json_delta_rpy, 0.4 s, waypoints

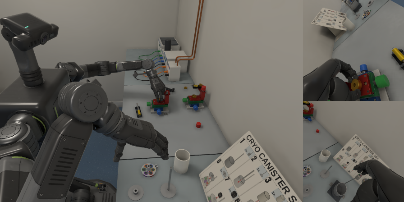R 381 -306 358, 0 0 -100, 98 20 0, 96, tips 15 -12 123, 21 106 124, 4 106 125, -13 107 122, -28 104 102. L 508 349 85, 19 5 -98, -32 95 -2, 21, tips 14 -29 124, 24 -65 125, 6 -66 125, -10 -43 56, -22 -42 51. Base. Camera 382 -626 746, 7 82 -57, 100 -8 2

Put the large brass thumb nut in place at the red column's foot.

{"right": {"position": {"x": 0.3, "y": -0.3, "z": -0.2}}, "left": {"position": {"x": 1.3, "y": 0.6, "z": -1.7}, "rotation": {"roll": 0.5, "pitch": 0.0, "yaw": -47.8}, "grip": 0.07, "thumb": {"thumb_x": 1.9, "thumb_y": -13.3, "thumb_z": -3.5}, "index": {"index_x": -1.5, "index_y": 9.3, "index_z": -2.4}, "middle": {"middle_x": 0.0, "middle_y": 6.5, "middle_z": -2.5}, "ring": {"ring_x": -0.2, "ring_y": 0.2, "ring_z": -0.1}, "little": {"little_x": 0.7, "little_y": 0.8, "little_z": 0.7}}}
